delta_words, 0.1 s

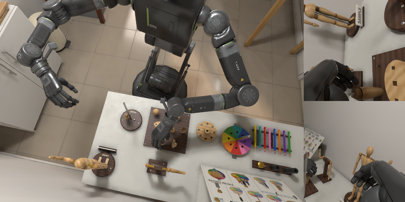R -319 720 274, 53 82 -19, 27 -38 -88, 50, tips 15 14 125, 21 79 126, 4 80 125, -12 80 122, -27 82 109. L 56 948 119, 24 87 -43, 88 0 48, 38, tips 15 -20 124, 21 -73 126, 4 -74 126, -12 -74 122, -28 -76 109. Base. Camera 1033, 0 94 33, 100 0 0

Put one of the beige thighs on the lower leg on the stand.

R right 0 open 1t500500500i500500500m500500500r500500500l500500500 L left 1 down 12 tipaway 0t500500500i500500500m500500500r500500500l500500500 B500500500
